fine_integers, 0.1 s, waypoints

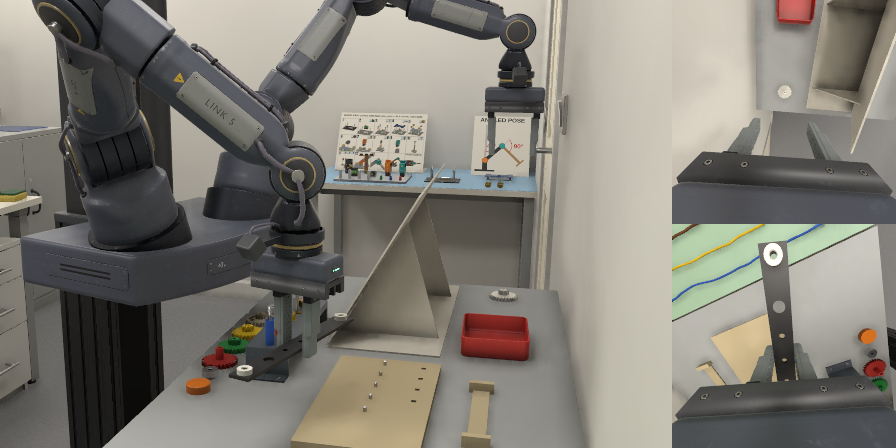R 449 -271 901, 0 0 -100, -100 0 0, 27. L 497 434 1086, 0 0 -100, -96 -29 0, 67. Base. Camera 960 -1062 1257, -49 85 -21, 87 50 1
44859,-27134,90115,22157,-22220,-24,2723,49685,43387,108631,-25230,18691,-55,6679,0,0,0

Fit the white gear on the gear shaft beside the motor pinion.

44820,-27092,90173,22297,-22067,-34,4,49726,43428,103725,-25214,18679,-55,6679,51,21,-9
